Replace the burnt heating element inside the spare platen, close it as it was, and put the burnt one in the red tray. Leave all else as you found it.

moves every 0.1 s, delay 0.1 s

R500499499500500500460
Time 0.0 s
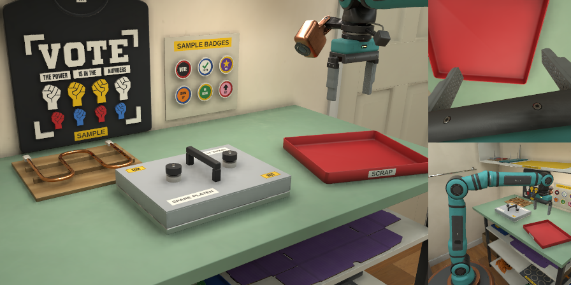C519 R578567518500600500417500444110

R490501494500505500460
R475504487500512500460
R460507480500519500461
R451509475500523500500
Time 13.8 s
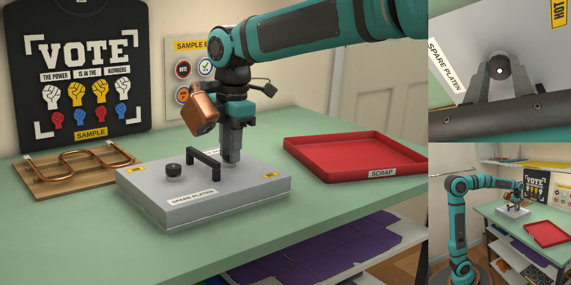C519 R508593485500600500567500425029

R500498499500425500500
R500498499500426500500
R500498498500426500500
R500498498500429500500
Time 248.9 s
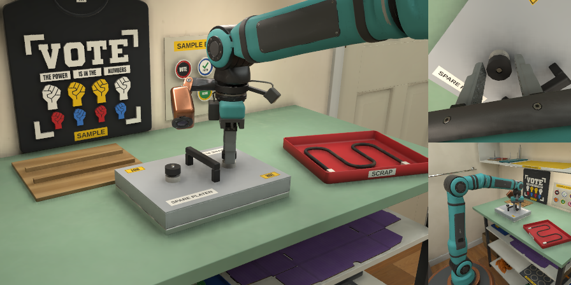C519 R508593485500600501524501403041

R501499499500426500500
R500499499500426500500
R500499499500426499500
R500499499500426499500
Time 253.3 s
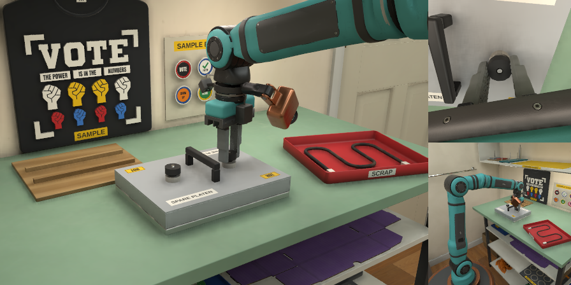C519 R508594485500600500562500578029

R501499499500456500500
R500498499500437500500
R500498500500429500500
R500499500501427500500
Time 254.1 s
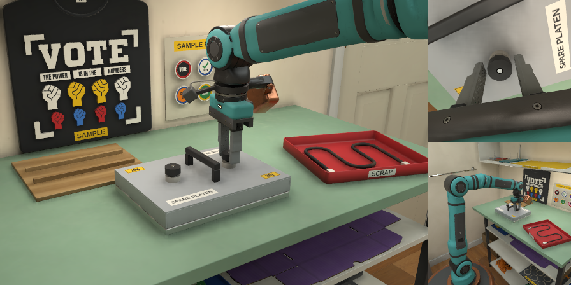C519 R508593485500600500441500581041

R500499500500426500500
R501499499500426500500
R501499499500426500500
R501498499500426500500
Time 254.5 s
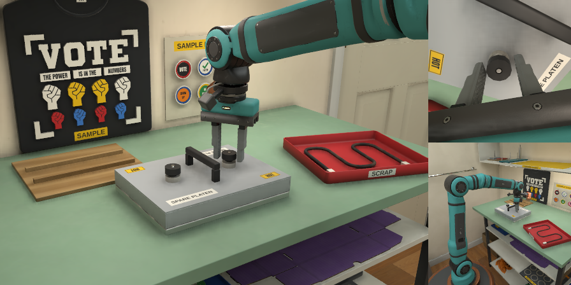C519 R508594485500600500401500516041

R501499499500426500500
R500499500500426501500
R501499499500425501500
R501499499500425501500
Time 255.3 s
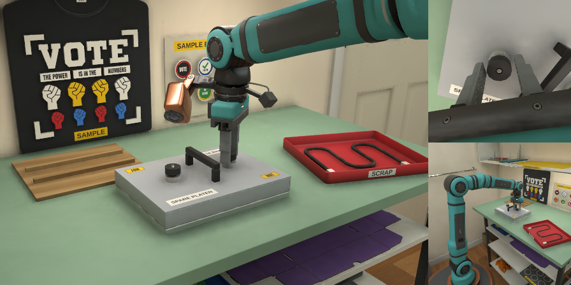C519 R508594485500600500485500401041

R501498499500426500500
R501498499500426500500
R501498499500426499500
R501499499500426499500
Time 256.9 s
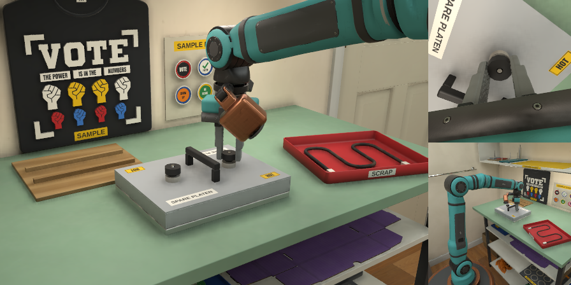C519 R508594485500600500592500460029

R500499499500574500500
R500499499500574500500
R500499499500575501500
R500499499500575501500
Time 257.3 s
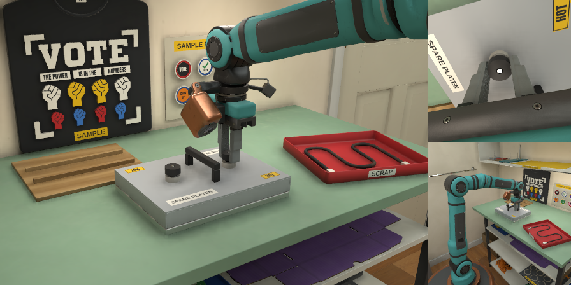C519 R508594485500600500538500407029

R500499499500575501500
R500499499500574500500
R500499499500574500500
R500499499500574500500
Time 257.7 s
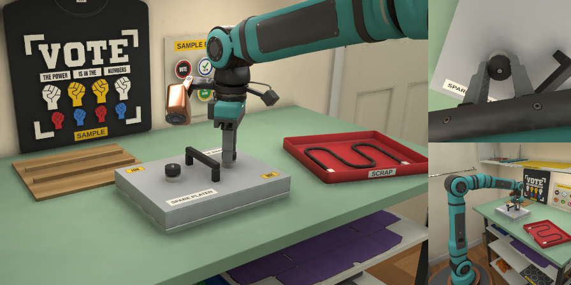C519 R508594485500600500461500408029

R500499499500574500500
R500499499501574500500
R500499499501575500500
R500499499501575500500
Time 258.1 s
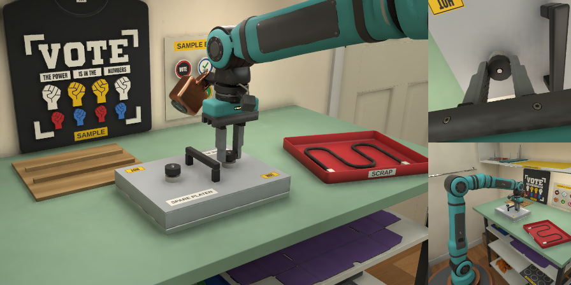C519 R508594485500600500407499462029

R500499499500575500500
R500499499500574500500
R500499499500574500500
R500499499500574500500
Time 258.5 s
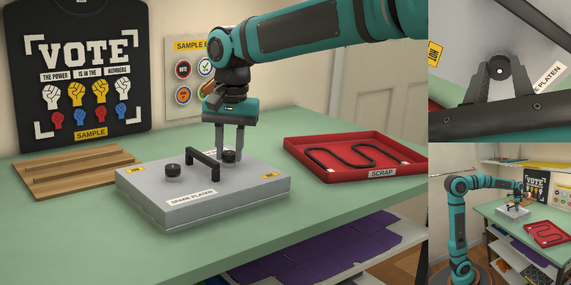C519 R508594485500600500408500539029

R500499499500574500500
R500499499500574500500
R501499499500575500500
R501499499500575500500
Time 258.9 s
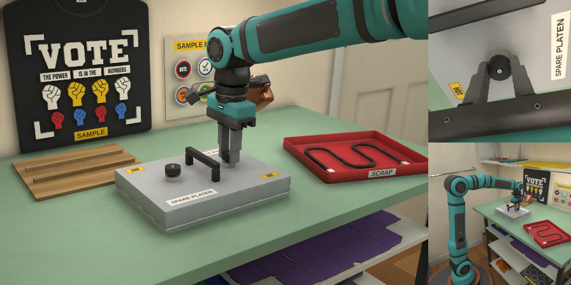C519 R508594485500600500462500593029

R501499499500575500500
R501499499500574500500
R500499499500571500500
R500499499500552500500
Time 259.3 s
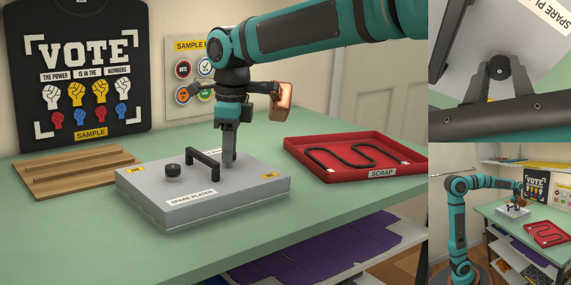C519 R508594485500600501539499592029

R500499499500531500500
hold
hold
hold
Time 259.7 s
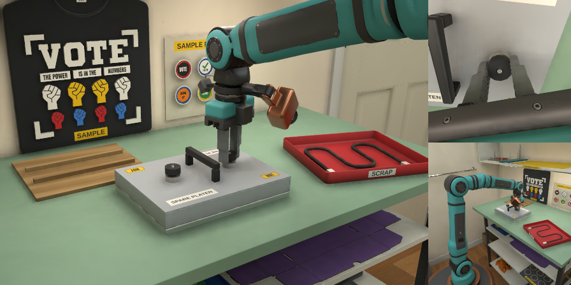C519 R508594485500600501562499579029

hold
R501499499500479500512
R501499499500457500500
R501499499500437500500
R501498500500429500500
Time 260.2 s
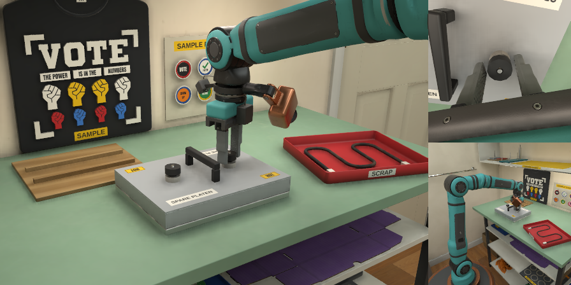C519 R508594485500600500542500591041

R500498500500427500500
R500499500500426500500
R500499499500426500500
R501499499501425500500
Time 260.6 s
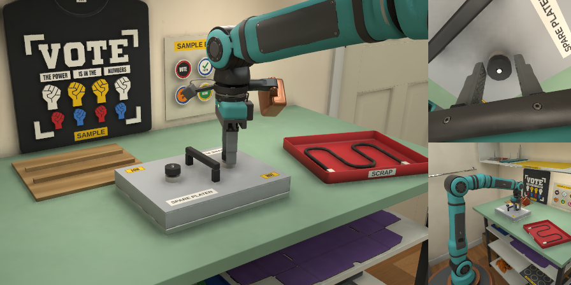C519 R508594485500600500467500594041

R501499499501426500500
R501499499501426500500
R501499499500426500500
R500499499500425500500
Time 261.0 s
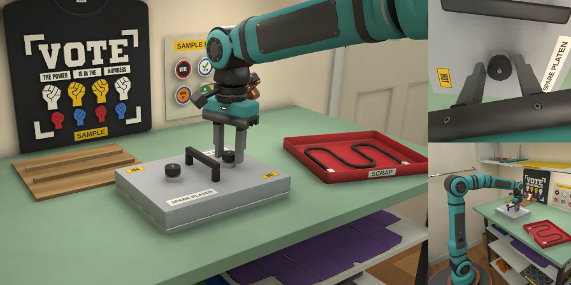C519 R508594485500600501410500544041

R501498499500425500500
R500498499500426500500
R501498499500426501500
R501499500500426501500
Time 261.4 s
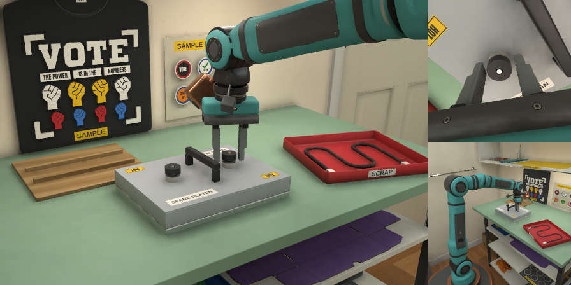C519 R508594485500600500406500467041

R501499500500426500500
R501499500500426500500
R500499499500426500500
R500499499500425500500
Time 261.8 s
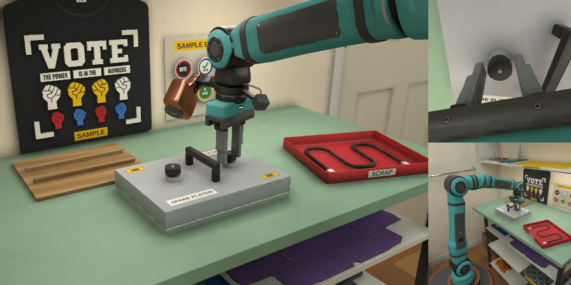C519 R508594485500600500456500410041

R501499499500425500500
R501499499500425500500
R501499500500426499500
R500499500500426499500
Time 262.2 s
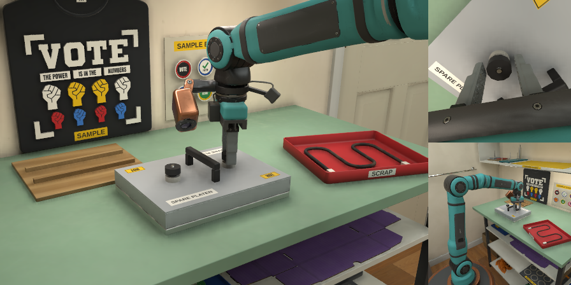C519 R508594485499600500533501406041

R500499500500426499500
R500499499500426500500
R501498499500426500500
R501498499500429500500
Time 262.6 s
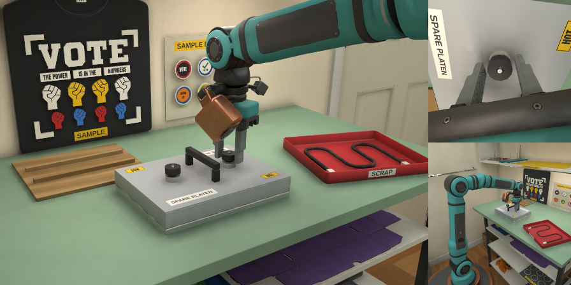C519 R508594485500600500590500456041

R501499499500447499500
hold
R500499499500487499500
R501499500500500500460
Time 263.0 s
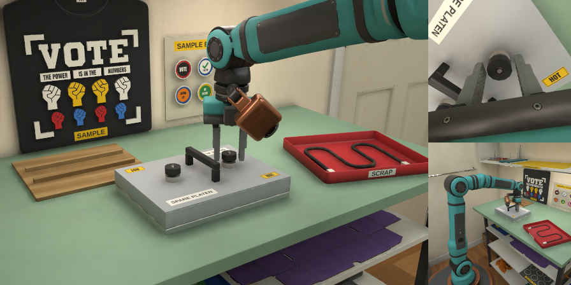C519 R508594485500600500600500510041

R501498500500521500500
R501499500500543500500
R501499500500561500500
R501499500500570500500
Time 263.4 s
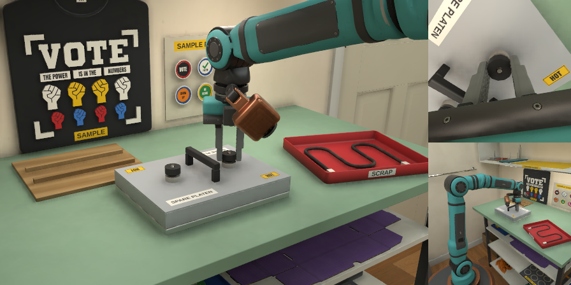C519 R508594485500600500599500488029

R501499499500574500500
R501499499500575500500
R501499499500575500500
R501499499500574500500
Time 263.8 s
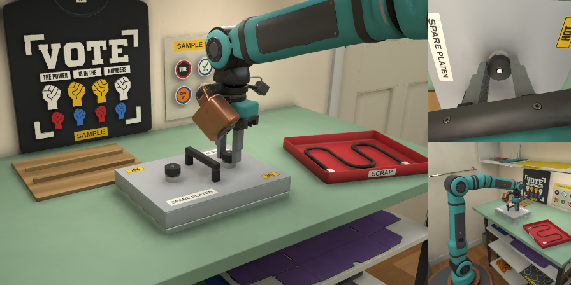C519 R508594485500600500563500422029

R501499499500574500500
R501499499500574500500
R501499499500574500500
R501499499500575500500
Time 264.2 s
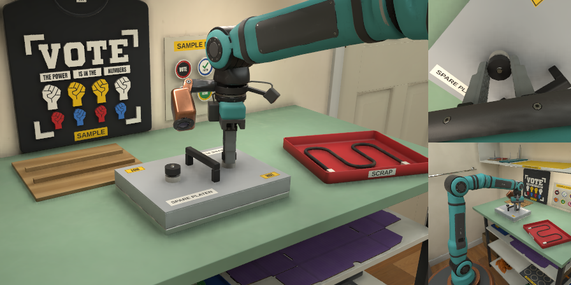C519 R508594485500600500489500401029

R501499499500575500500
R501499499501575500500
R501499499501574500500
R501499499500574500500
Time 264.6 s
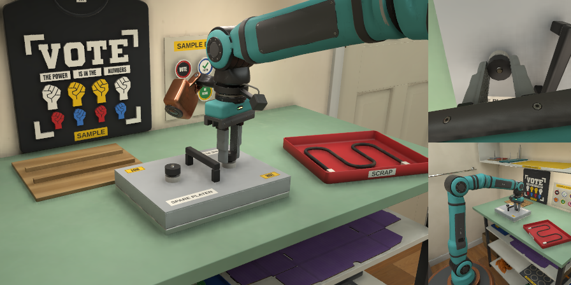C519 R508594485500600500422500438029

R501499499500574500500
R501499499500574500500
R501499499500574500500
R501499499500574500500
